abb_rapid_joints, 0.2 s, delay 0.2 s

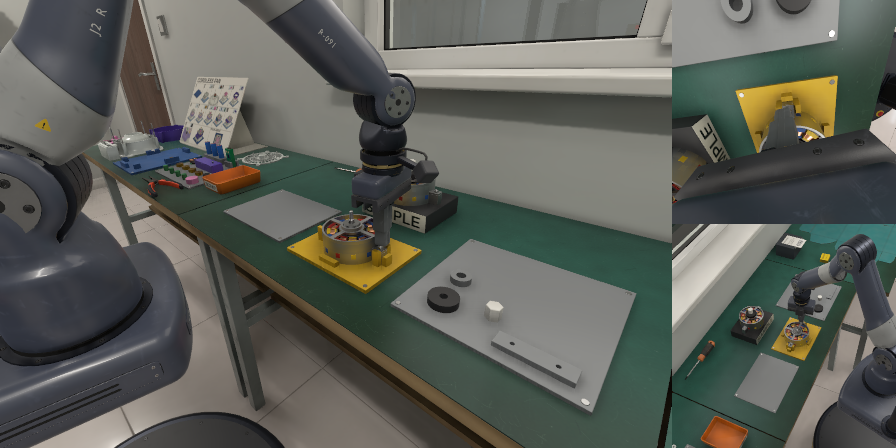R joints 8 41 93 0 47 -120, 494 -58 52, 0 0 -100, -93 -38 0, 0. Torso joints 428. Base. Camera 174 -464 343, 44 78 -45, 85 -52 -6
MoveAbsJ [7.7,40.7,92.9,0.0,46.6,-119.9], vmax, fine, tool0;
g_MoveTo 0.0;
Set_torso [428.3];
Set_base [0.0,0.0,0.0];

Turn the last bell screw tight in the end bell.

MoveAbsJ [8.3,41.2,92.6,0.1,46.4,-78.6], vmax, fine, tool0;
